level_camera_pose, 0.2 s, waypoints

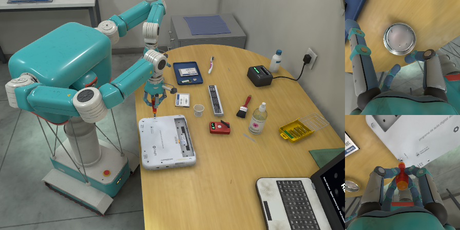R -54 796 894, -3 100 1, -96 -2 -29, 17, tips 0 -15 121, 14 0 122, 0 15 122, -16 0 122. L -84 837 1212, 0 100 0, 16 0 -99, 17, tips 0 15 111, 93 0 111, 0 -15 112, -96 0 108. Base. Camera 1674, 2 69 72, 100 -3 0
R486699474497600501404498471017t500500500i500500500m500500500r500500500 L479709553500600500516500401017t500500500i500500500m500500500r500500500 B500500500

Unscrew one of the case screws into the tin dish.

R486699474497600501400497491002t500529478i461508465m504461463r539508466 Li503500497
